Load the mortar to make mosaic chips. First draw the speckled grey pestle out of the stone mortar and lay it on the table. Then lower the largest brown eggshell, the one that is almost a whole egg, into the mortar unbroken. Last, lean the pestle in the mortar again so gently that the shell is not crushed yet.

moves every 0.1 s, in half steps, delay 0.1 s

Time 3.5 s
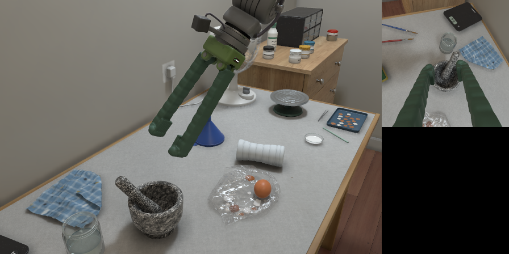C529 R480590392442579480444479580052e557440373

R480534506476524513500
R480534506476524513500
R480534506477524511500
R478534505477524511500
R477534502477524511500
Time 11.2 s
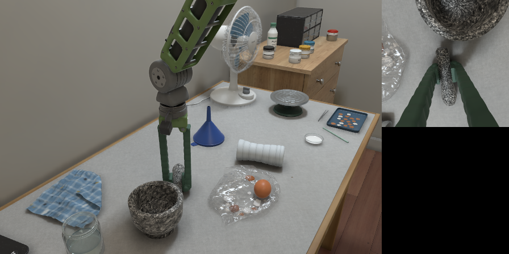C529 R483646428500600500400500501023e530491384

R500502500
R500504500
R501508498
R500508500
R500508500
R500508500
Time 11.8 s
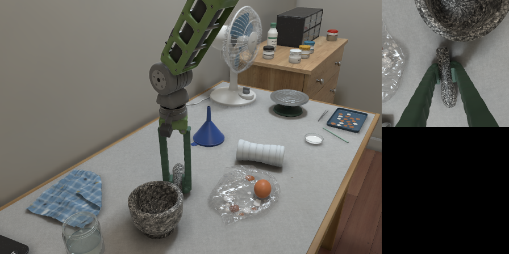C529 R483648428500600500400500501023e530493384

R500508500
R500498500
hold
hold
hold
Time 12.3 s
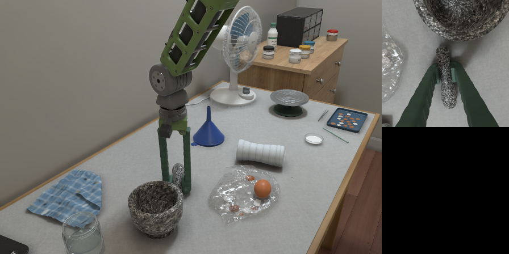C529 R483648428500600500400500501023e530493384

R500498500
hold
R500500500500500500521
R500500500
hold
hold
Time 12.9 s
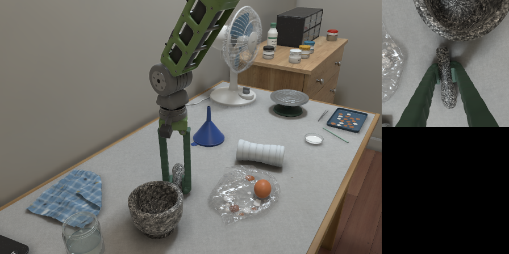C529 R483648428500600500400500501027e530493384

hold
hold
hold
hold
R500496500
R500484500
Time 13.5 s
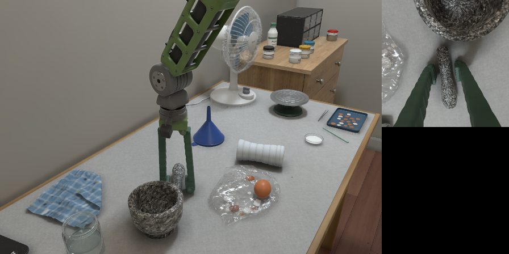C529 R483648428500600500400500501044e530493384

R503466499500500500507
R505450498500502500500
R520440496503506499500
R546440491504514497500
R571446485506520496500
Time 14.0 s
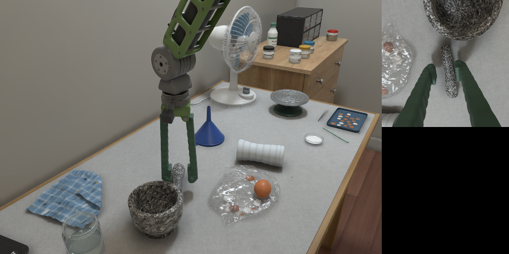C529 R488635427500600503400500507049e533478382

R587458484506524496500
R594468484506526496500
R597478486506526496500
R599484487507526494500
R602490491507526494500
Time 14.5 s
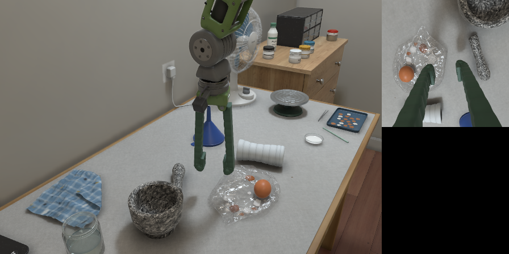C529 R516626422504599510405500533051e543460380

R600496494507524494500
R597502495507524494500
R588510497506522496500
R569520499506516496500
R547526502504512497500
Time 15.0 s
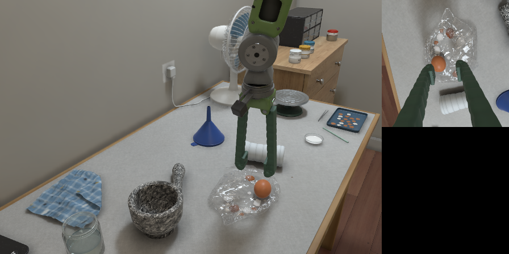C529 R539629421508599515413499550051e551455384

R526526501
R511520501
R503510499501500498500
hold
R500500500
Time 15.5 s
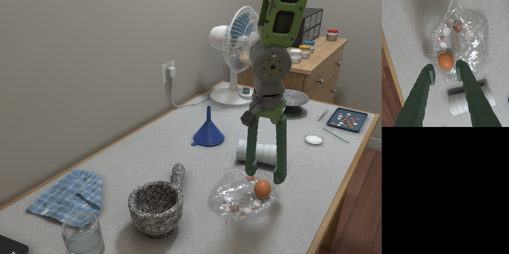C529 R542632421509598515414500551051e551458386

hold
R499504502
R497514501
R497524501
R497534501
R497538501
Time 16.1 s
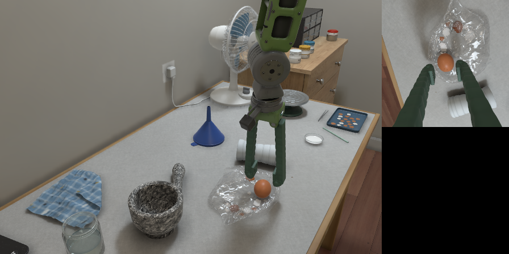C529 R541637421509598515414500551051e550463388

R497536501
R497528501
R500522500
R500516500
R499508502
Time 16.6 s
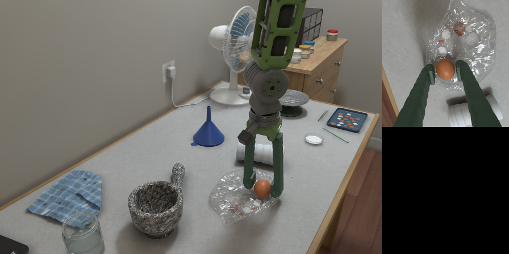C529 R541645421509598515414500551051e548470390

R499502502
hold
hold
hold
hold
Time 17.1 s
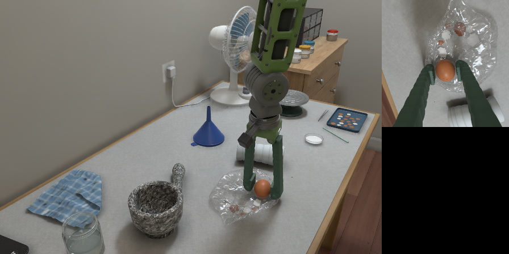C529 R541645421509598515414500551051e548470391

hold
R500500500500500500497
R499500502
hold
hold
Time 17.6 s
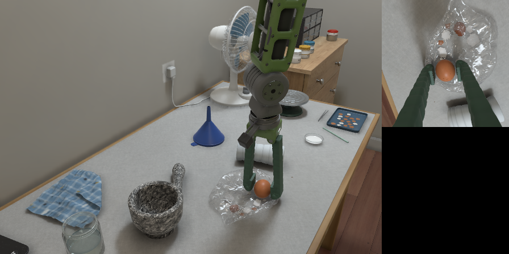C529 R541645421509598515414500551050e548470391

hold
hold
hold
hold
hold
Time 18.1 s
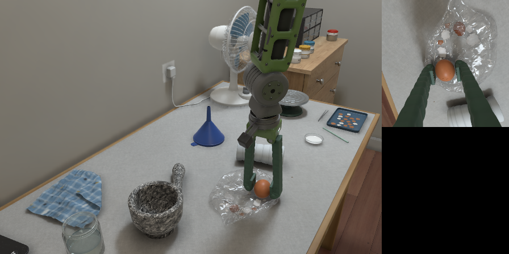C529 R541645421509598515414500551048e548470391

hold
hold
hold
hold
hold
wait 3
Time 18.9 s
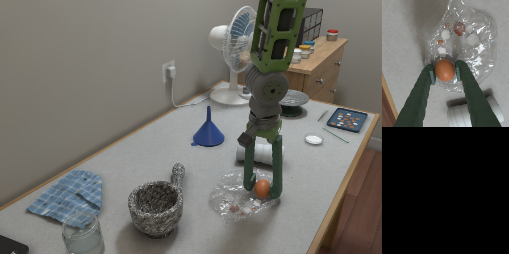C529 R541645421509598515414500551048e548470391

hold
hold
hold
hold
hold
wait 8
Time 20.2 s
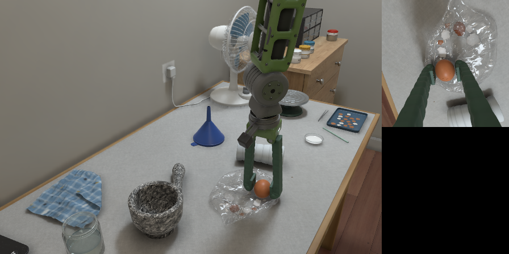C529 R541645421509598515414500551048e548470391

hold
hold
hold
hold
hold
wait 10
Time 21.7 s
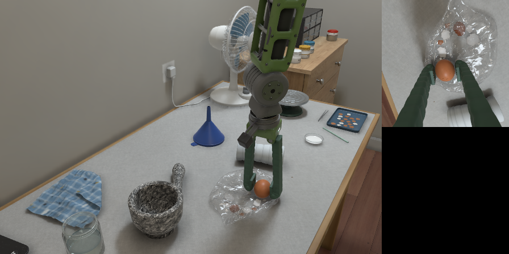C529 R541645421509598515414500551048e548470391

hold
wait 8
R498500499500500500497
hold
R500500500
hold
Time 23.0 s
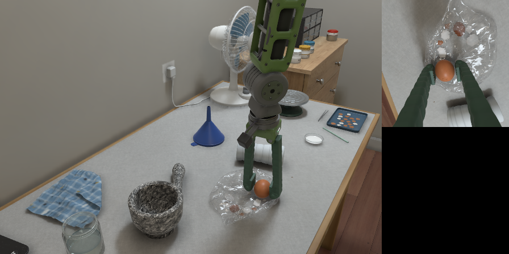C529 R541645421509598515414500551048e547470391

hold
hold
hold
hold
R500486500
R500472500
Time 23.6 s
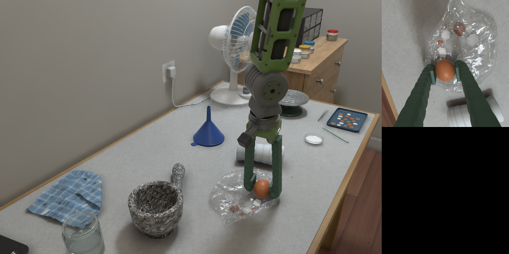C529 R541645421509598515414500551045e548469390

R500458500
R498446499500502500500
R487434498503508504500
R477428498508516506500
R462430495511522510500
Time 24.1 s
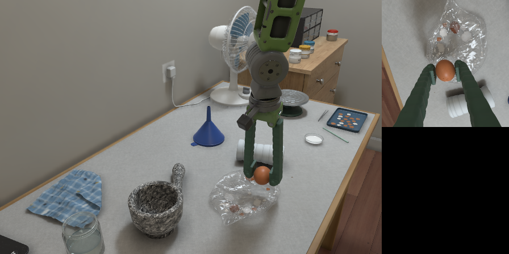C529 R538628421507598518418496557045e551455383

R450438494512526512500
R440448492512530512500
R434458489514530513500
R429466486514528513500
R425470485514528513500
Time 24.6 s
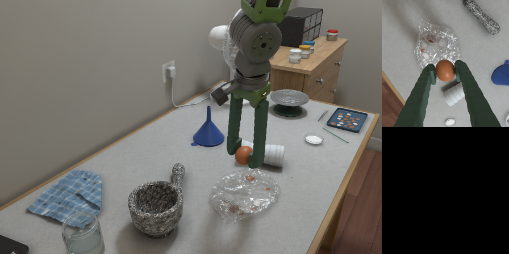C529 R523615419502596528434480573045e546446370

R424474482514530513500
R424480478513530515500
R423484475513530515500
R424486473514530513500
R426490469514528513500
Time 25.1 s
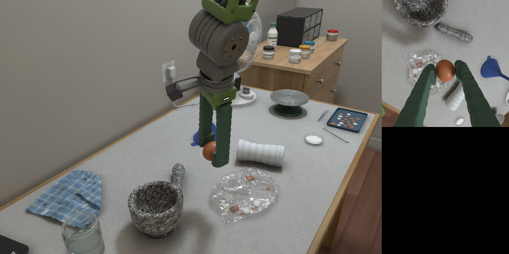C529 R502609414500592540461463584045e536446357

R425494467515528516500
R428498466515528516500
R429502462514528513500
R433508459512528512500
R440514458512526512500
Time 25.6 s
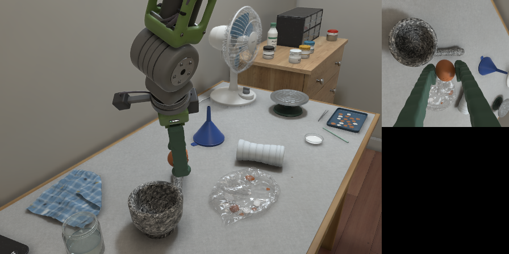C529 R482608404502585552490449585045e523454343

R450524465510520511500
R462530473507512508500
R480530486
R492524498501502503500
R497514501499500502500
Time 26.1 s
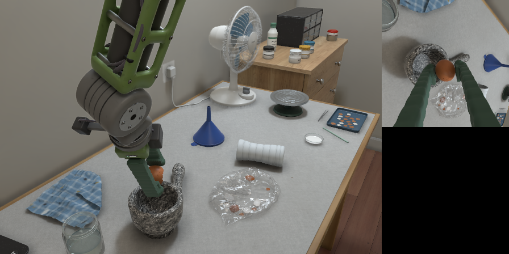C529 R472616397504582557505442582045e515464337

hold
hold
hold
hold
R500510504
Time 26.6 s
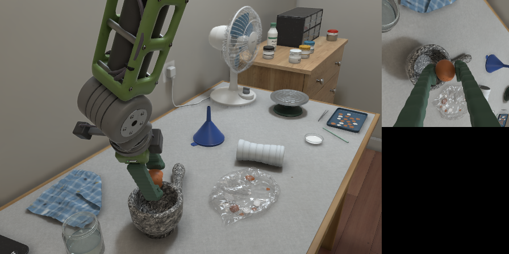C529 R472616397504582557505443582045e515465338

R501520507
R499530511
R499534511
R502532510
R500528509
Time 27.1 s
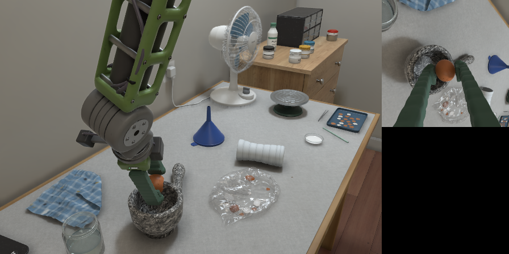C529 R472623399504582557505443582045e513471340

R499524506
R499518506
R500514504
R501512503
R499508502
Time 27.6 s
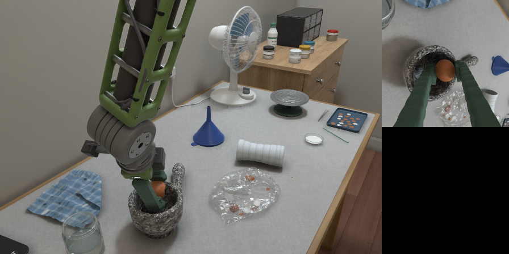C529 R472629401504582557505443582045e512475341

hold
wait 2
R500500500500500500504
hold
R500500500500500500507
hold
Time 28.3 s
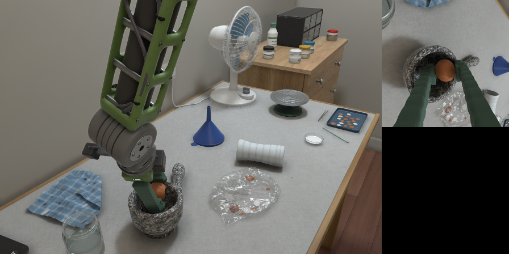C529 R472629401504582557505443582048e512476342

hold
hold
R500500500500500500503
hold
R502500501500500500504
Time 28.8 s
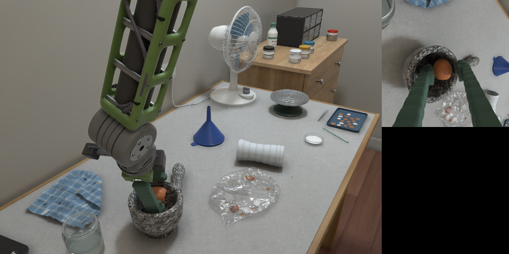C529 R472629401504582557505443582055e512476342

hold
R500502500500500500503
hold
R500500500500500500503
hold
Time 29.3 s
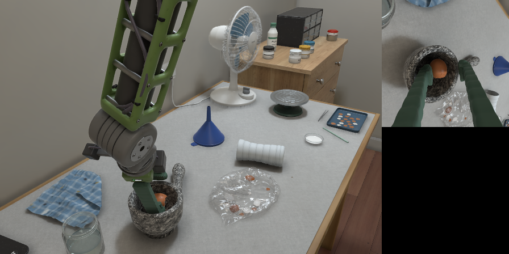C529 R472629401504582557505443582065e512476342

R500500500500500500503
R500502500
R500502500500500500503
hold
hold
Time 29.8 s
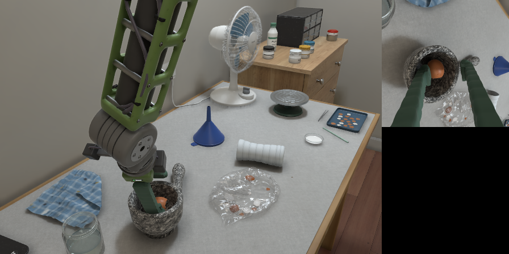C529 R472630401504582557505443582072e512476342

hold
hold
R500486496
R500472491
R500460487
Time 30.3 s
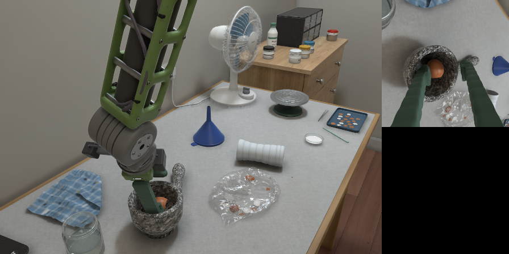C529 R472626400504582557505443582072e512473341

R500454487500502500477
R500450487499506502500
R502450490499510506500
R506458501498518510500
R509468513496526514500
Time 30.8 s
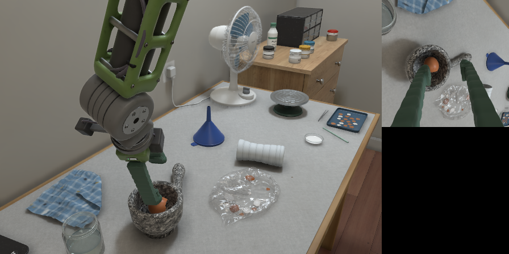C529 R473614398504583556514444582067e517462338

R513478524497530516500
R515486529497532516500
R514492531497532516500
R513498533496532518500
R513502533496532518500
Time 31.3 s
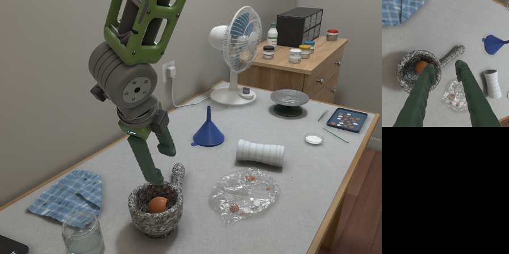C529 R477610406506586551549453573049e521459345

R513506533496532518500
R511512534496532518500
R511514532497532516500
R512516530499532517500
R509518528498532519500
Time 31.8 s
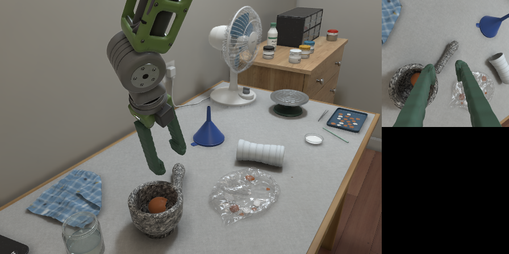C529 R480614415507588546576466555049e523460353

R507522528496530518500
R508526526496530518500
R505528522498532519500
R506530520498532519500
R503532517496530518500
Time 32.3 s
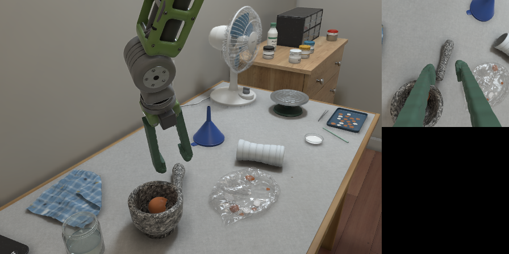C529 R482620421505591542593480532049e524465360

R504532515496530518500
R503532512496530518500
R502532510497530516500
R500532509498526514500
R500530509498520513500
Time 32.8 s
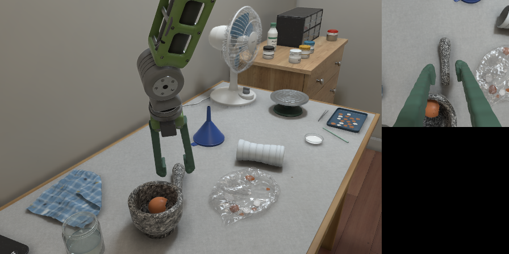C529 R482630424502593538600497503049e524471366

R500528504498512508500
R501522503500506504500
R499512502
hold
R500500500
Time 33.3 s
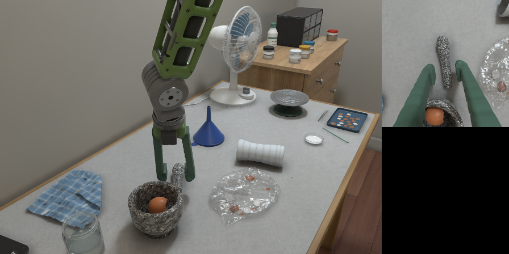C529 R482634425500593537600500499049e524475367

hold
R500502500
R499508502496500500500
R501516503489500499500
R501524503482500500500
R499532502478500501500
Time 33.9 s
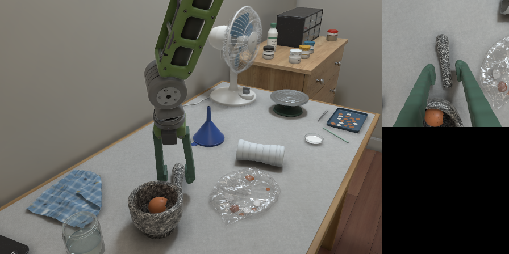C529 R483638425501595530600500499049e525477371

R499538502479500501500
R499538502482500500500
R502534501488500501500
R500526500
R500514500
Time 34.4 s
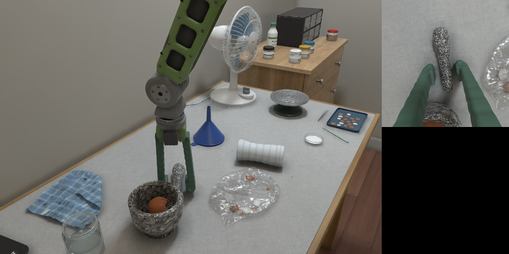C529 R482647426500598517600500498049e526487377

hold
hold
R500500500500500500460
R500500500500500500460
R500500500500500500460
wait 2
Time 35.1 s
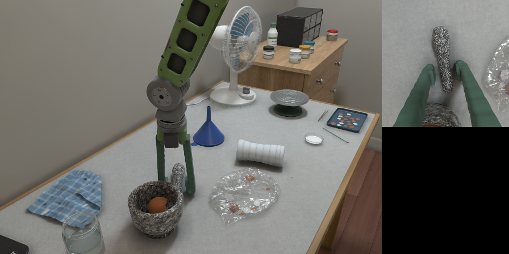C529 R483647426500598518600500499042e526487377

R500500500500500500460
R500500500500500500462
hold
hold
hold
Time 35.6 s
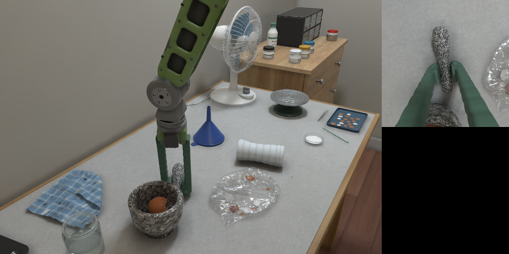C529 R483647426500598518600500498026e526487377

hold
hold
hold
hold
R500486500
R500470500497500501500
